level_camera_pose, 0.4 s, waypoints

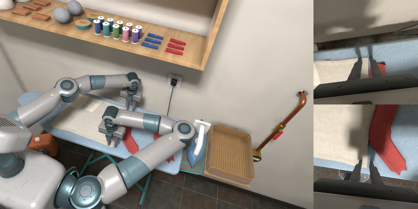R -141 952 576, -3 100 1, 96 4 -26, 29. L -66 952 844, -3 100 2, 97 3 -26, 28. Base. Camera 1844, 8 72 69, 99 -11 0
R465738394497600501596504474029 L483738461497600502597503474028 B500500500

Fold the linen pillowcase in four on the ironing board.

R465738394496600501596504474028 L483738461497600501597504474028
